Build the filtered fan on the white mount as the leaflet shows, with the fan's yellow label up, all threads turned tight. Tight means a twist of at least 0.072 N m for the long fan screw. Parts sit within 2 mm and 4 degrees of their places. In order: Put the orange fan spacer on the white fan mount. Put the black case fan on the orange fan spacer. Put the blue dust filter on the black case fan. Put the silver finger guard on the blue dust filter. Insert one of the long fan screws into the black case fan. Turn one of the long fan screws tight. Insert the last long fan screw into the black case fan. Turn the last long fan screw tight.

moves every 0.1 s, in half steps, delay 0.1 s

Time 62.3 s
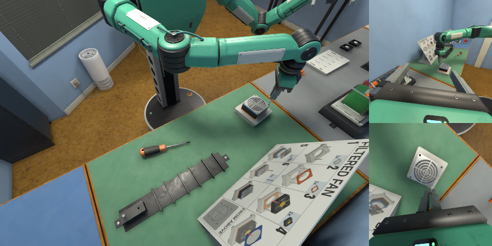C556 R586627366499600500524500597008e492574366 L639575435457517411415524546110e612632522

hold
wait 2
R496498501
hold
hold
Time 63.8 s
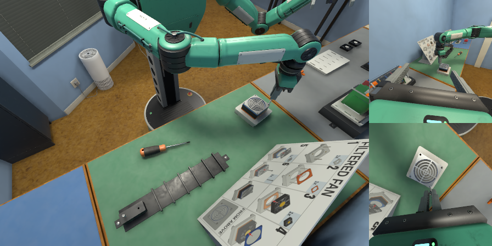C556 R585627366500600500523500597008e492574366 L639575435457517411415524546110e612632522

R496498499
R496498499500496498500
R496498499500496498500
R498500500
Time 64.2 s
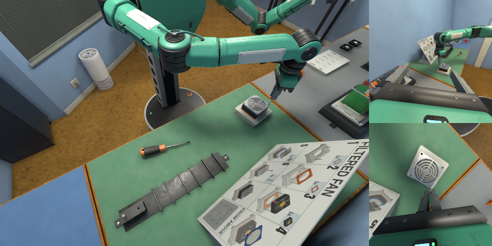C556 R586627365500600500520500598008e492574366 L639575435457517411415524546110e612632522

R498502501
R498504501
R498504501
R498506501
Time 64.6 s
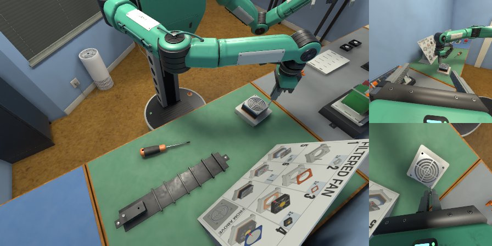C556 R586628365500600500519500598008e492574366 L639575435457517411415524546110e612632522

R496506501
hold
hold
R498498501
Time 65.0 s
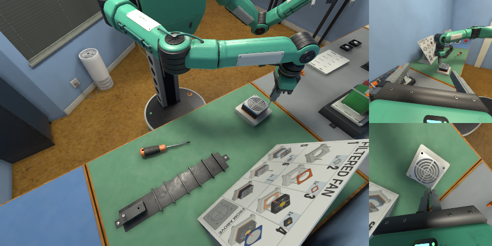C556 R586629365500600500519500598008e492575366 L639575435457517411415524546110e612632522

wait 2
R498502501
R496504501
R496506501
R496506499
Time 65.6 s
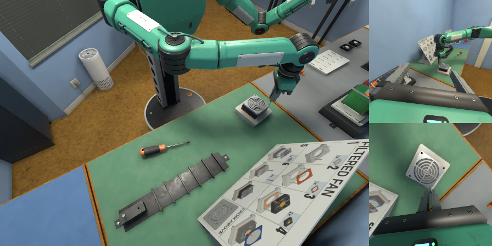C556 R586630365500600500519500598008e492575366 L639575435457517411415524546110e612632522

hold
R498500501
hold
hold
R496506501
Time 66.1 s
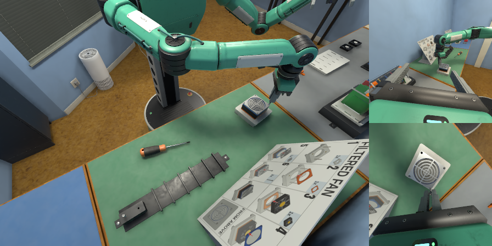C556 R586631365500600500519500598008e492576366 L639575435457517411415524546110e612632522

R496516501
R498520501
R498518500
R498512501
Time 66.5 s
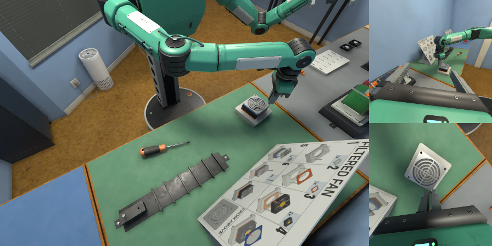C556 R586634365500600500519500598008e492578366 L639575435457517411415524546110e612632522

R498508501
R498506501
R496506501
hold
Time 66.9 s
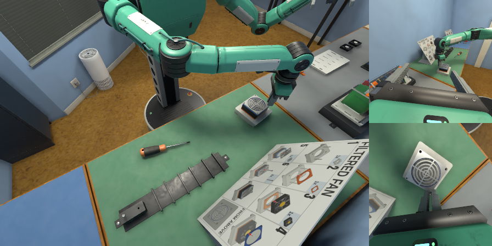C556 R586637365500600500519500598008e492579367 L639575435457517411415524546110e612632522

hold
R498498501
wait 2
R498500501
R498502501
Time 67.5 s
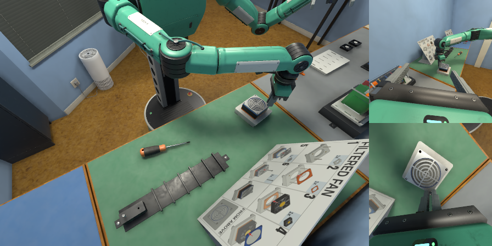C556 R586638365500600500519500598008e492579367 L639575435457517411415524546110e612632522

R496504501
R496502499
R496500499
hold
hold
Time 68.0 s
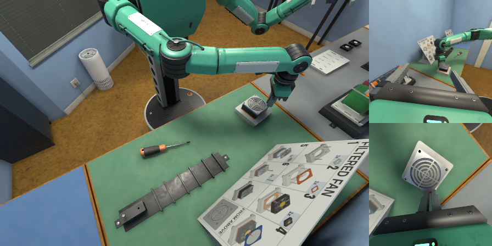C556 R586638365500600500519500598008e492580367 L639575435457517411415524546110e612632522

R496500499500548500500
R496500499500598502500
R496500499500624502500
R496500499500626500500
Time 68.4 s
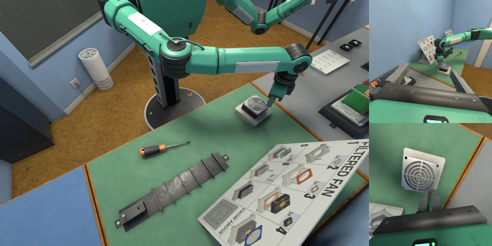C556 R586638365500600500559500581008e492580367 L639575435457517411415524546110e612632522

R496500499500626500500
R496500499500624500500
R496500499500624500500
R496500499500626502500
